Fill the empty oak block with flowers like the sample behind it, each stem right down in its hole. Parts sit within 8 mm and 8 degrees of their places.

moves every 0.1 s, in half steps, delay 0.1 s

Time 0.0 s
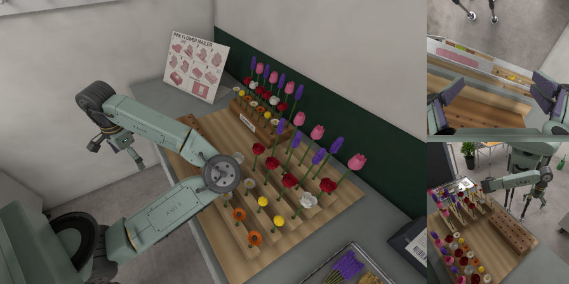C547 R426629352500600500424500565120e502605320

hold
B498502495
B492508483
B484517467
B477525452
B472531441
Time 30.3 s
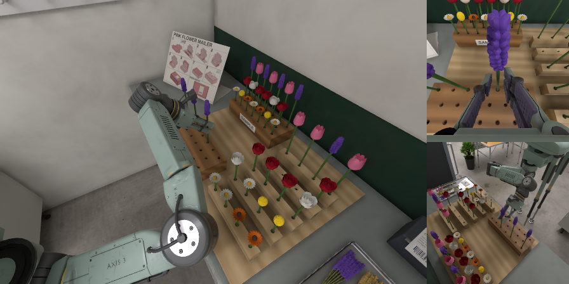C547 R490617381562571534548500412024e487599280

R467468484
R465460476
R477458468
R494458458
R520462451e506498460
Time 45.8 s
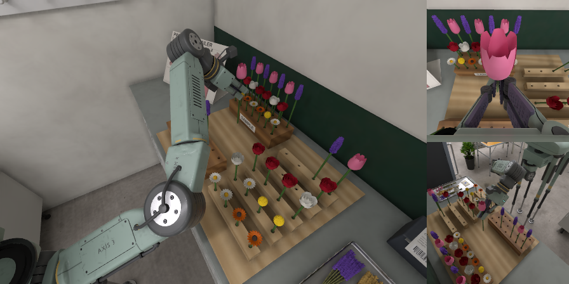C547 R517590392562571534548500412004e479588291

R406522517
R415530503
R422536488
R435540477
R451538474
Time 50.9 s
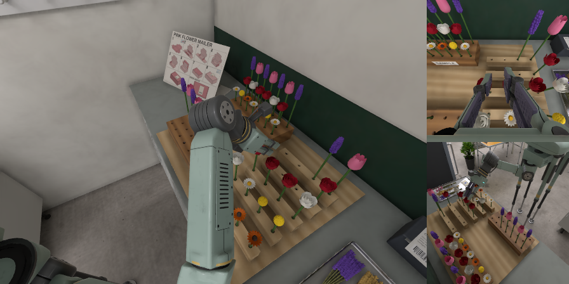C547 R539602341562571534548500412024e487604243

R605528473
R606534482
R601540492
R594544502
R580542513
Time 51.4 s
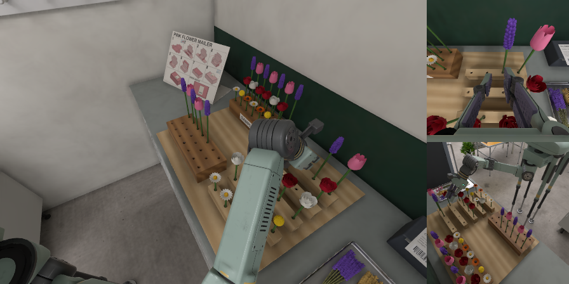C547 R566610334561571534548500412024e489609244

R565538523
R547532527
R531524523
R516512516
hold
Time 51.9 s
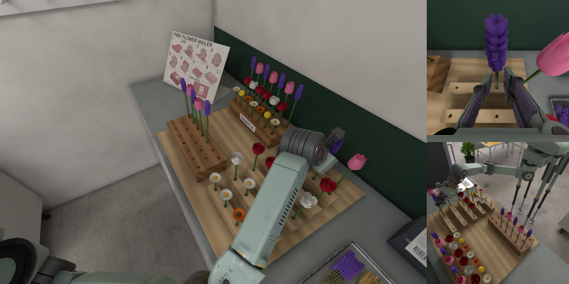C547 R582619338562571534548500412024e491612255

R499500504
hold
hold
hold
hold
hold
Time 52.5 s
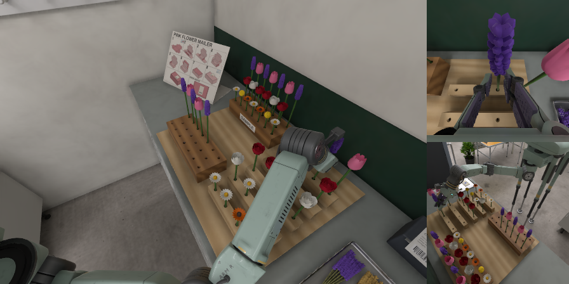C547 R583620339562571534548500412024e491612256

R501498502
hold
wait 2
R500500500500500500482
hold
hold
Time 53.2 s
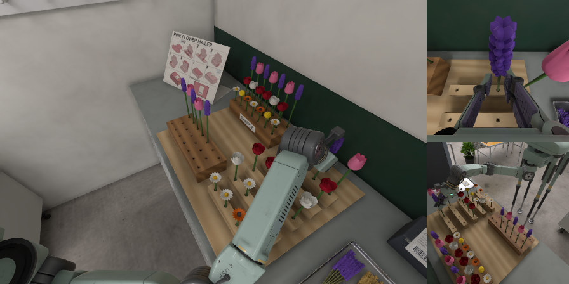C547 R583620340562571534548500412023e491612256

hold
hold
hold
R500498500
R500486500
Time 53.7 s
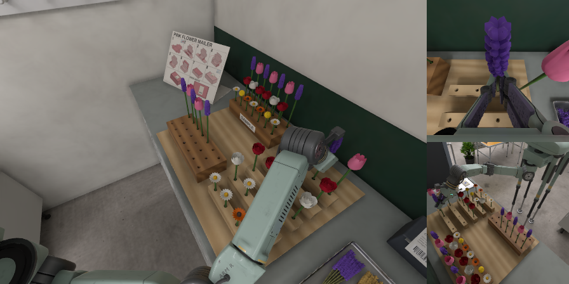C547 R583620339562571534548500412005e491612256

R500468500
R498452501
R498444501
R500446500
R496450501
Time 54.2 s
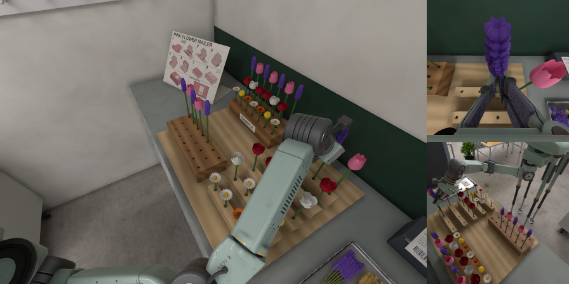C547 R583610340562571534548500412005e490607259

R482460508
R464466518
R442472530e496494495
R427480533e499498492
R412486540
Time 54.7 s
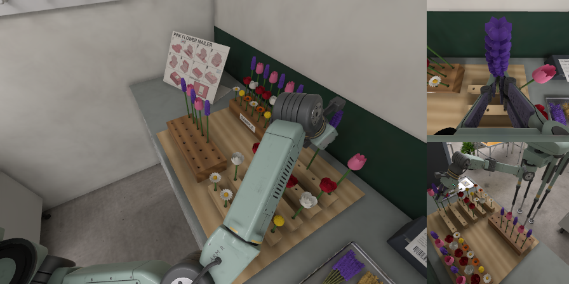C547 R574600344562571534548500412005e489601260

R404490541
R396496541
R395500539
R394504537
R393506534
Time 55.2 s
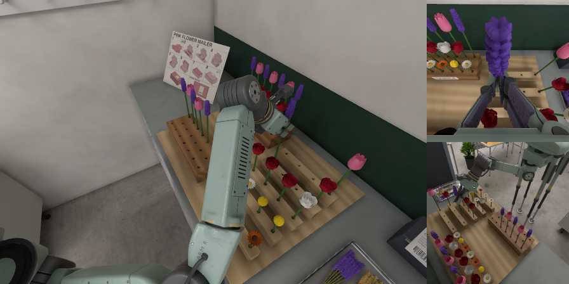C547 R548598355563570534548500412005e488600258

R387506527
R389508520
R395510514e499496511
R396512511
R407512506
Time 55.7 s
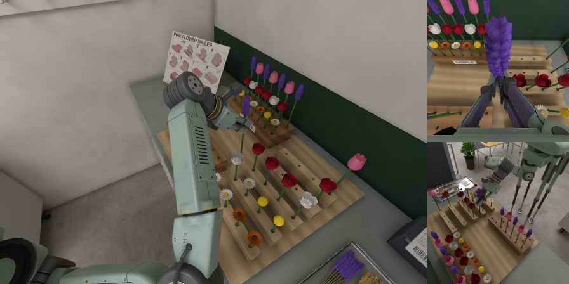C547 R518600361563570534548500412005e488597259

R420510501
R439508499
R458506499
R477504501
hold
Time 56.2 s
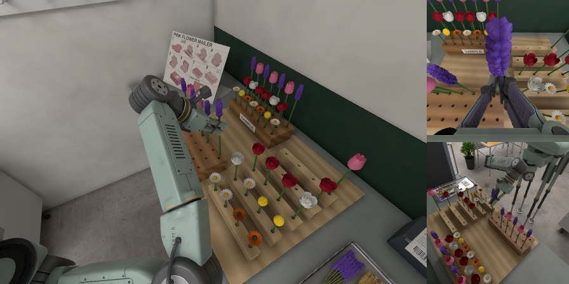C547 R501602361562570534548500412005e487596261

hold
hold
R499506498
R499516498
R499528498
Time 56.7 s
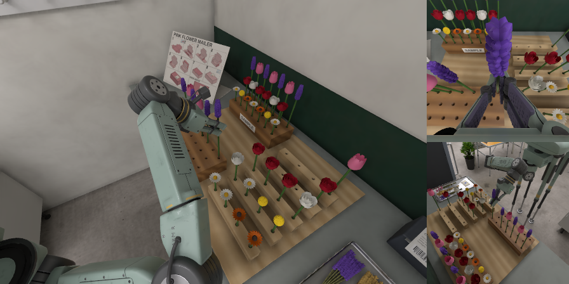C547 R501603361562571534548500412005e487596261

R500536500
R500546500
R500552500
R502544499
R502534499
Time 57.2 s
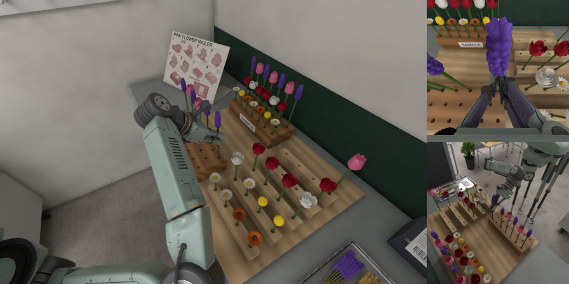C547 R501615361562571534548500412005e489601259

R500516500
R498506501
hold
hold
R500500500500500500518
hold
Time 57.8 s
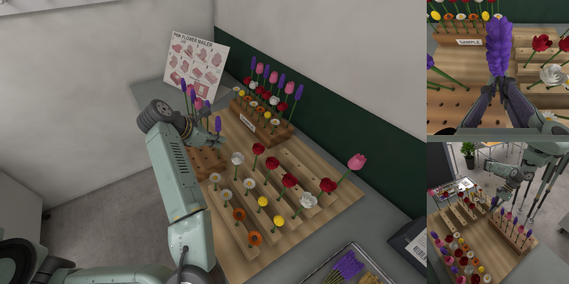C547 R501618361562571534548500412005e489603259

hold
hold
hold
hold
R492494496
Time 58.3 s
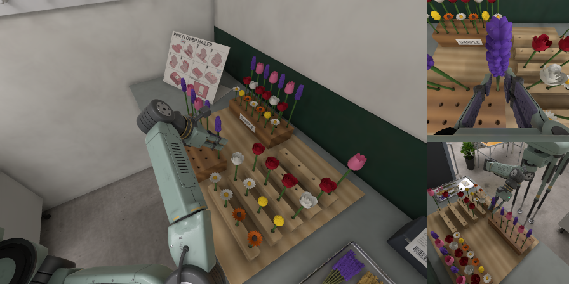C547 R501618361562571534548500412024e489603259

R478480492e491466491
R469466483e486452484
R468454475
R480450465
R499452454
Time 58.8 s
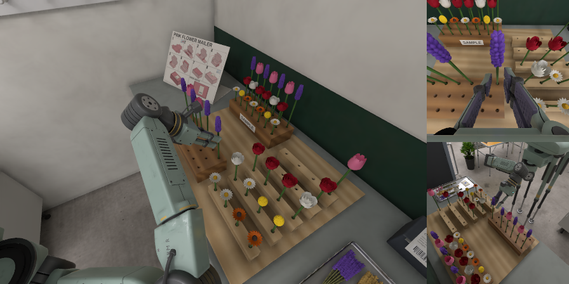C547 R495610357562570534548500412024e487596256

R525456441
R549458433
R572464432
R587472437
R593478444
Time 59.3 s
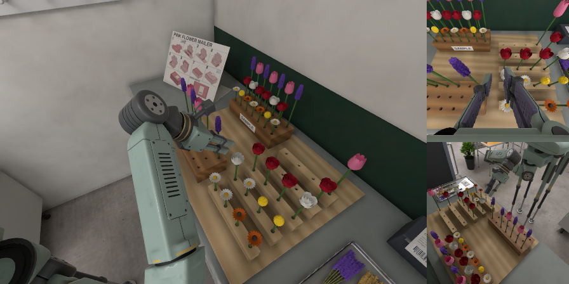C547 R506599340562571534548500412024e485595242

R599482448e496526463
R602486451
R605490454
R606490456
R607492460
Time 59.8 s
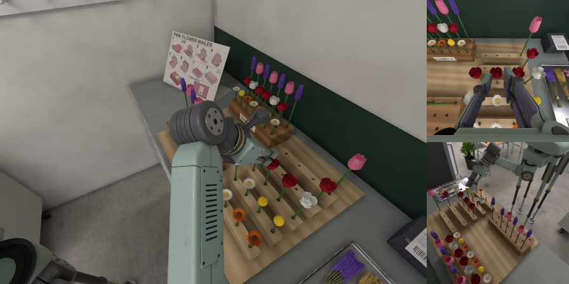C547 R533595327562571534548500412024e483601232

R606498463
R609504466
R608510470
R610518476
R606530488
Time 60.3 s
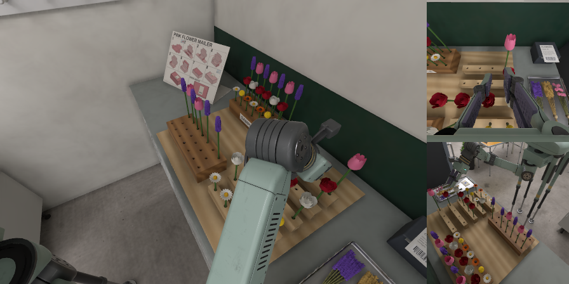C547 R562595317561571534548500412024e484603233

R599548501
R585562514
R565572529
R551572538
R541566541
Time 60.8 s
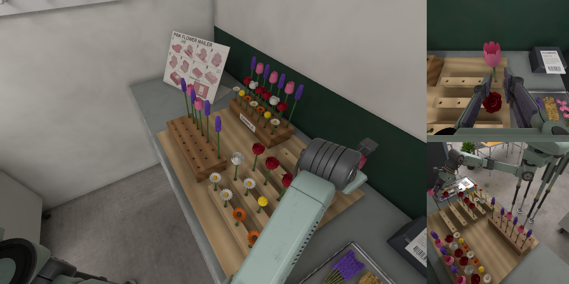C547 R585610319561571534548500412024e488608243

R532550533
R522532520
R512516511
hold
hold
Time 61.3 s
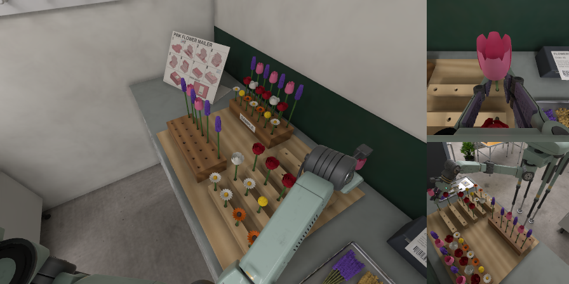C547 R591620325562571534548500412024e490613250

R498500501
hold
R500500500500500500482
hold
hold
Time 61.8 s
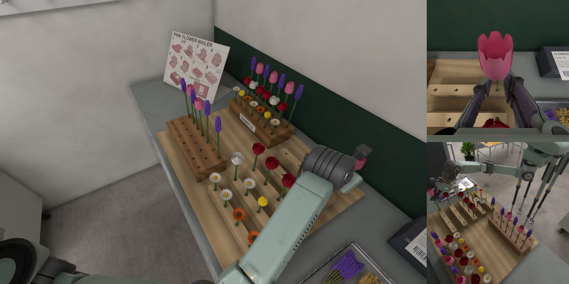C547 R591620325562571534548500412024e490613250

hold
hold
hold
R500492500
R500478500
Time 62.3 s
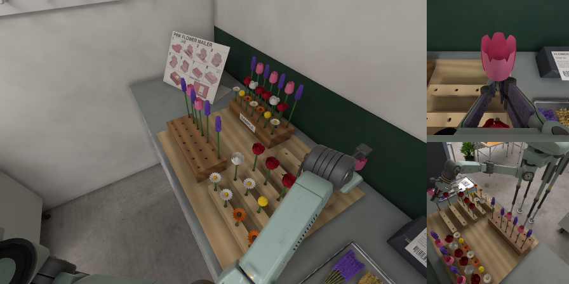C547 R591620325562571534548500412005e490613250

R500460500
R500448500
R500444500
R500448500
R491452509
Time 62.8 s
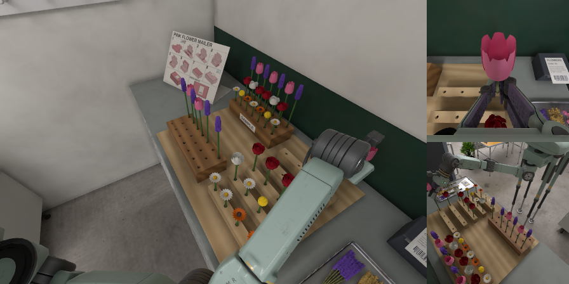C547 R591608325562571534548500412005e490606254

R472454522e496482514
R448458541
R430464555
R418468563
R411476568
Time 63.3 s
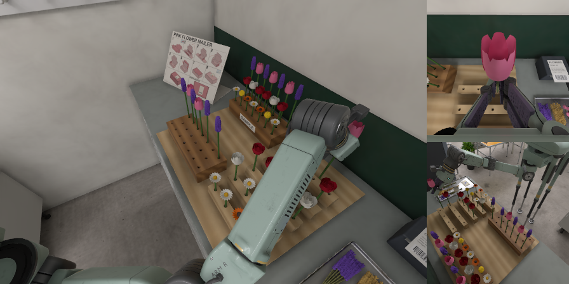C547 R579597334562571534548500412005e489601257

R412482570
R412484570
R410486570
R408488571
R407490569e498488537
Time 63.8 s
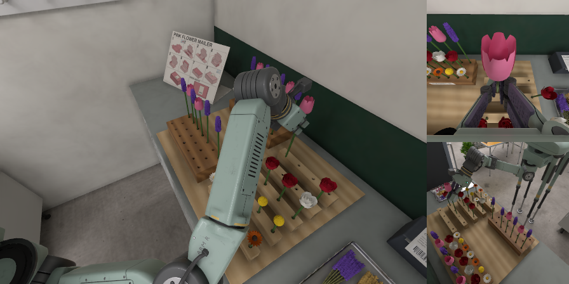C547 R558592351563570534548500412005e488596260

R405492568
R406494565
R405496563
R401500558
R397506551
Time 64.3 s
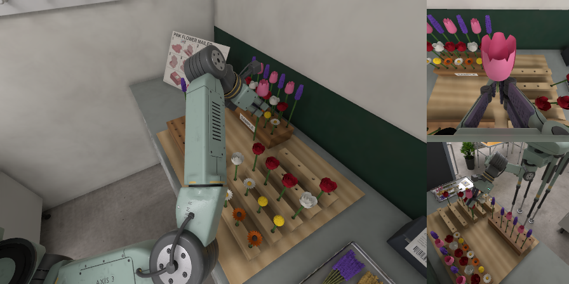C547 R530590370562570534548500412005e486592270

R394514537
R394526518
R403536499
R418544481e508518491
R442540471
